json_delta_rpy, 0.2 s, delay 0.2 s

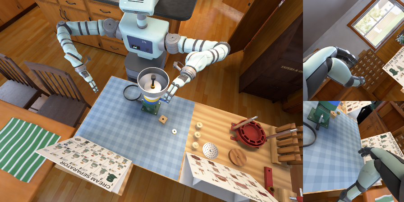R 499 -202 201, 0 0 -100, 58 81 0, 81, tips 13 -30 90, 18 108 91, 3 109 93. L 587 317 478, 67 -18 -72, -70 18 -69, 37, tips 13 -14 104, 20 -64 105, 6 -65 105. Base. Camera 877 321 970, -45 -12 -88, -32 95 3

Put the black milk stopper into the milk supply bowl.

{"right": {"position": {"x": -0.3, "y": -0.1, "z": 0.2}}, "left": {"position": {"x": 0.2, "y": 0.1, "z": 0.6}, "rotation": {"roll": 0.0, "pitch": -0.2, "yaw": -0.1}}}
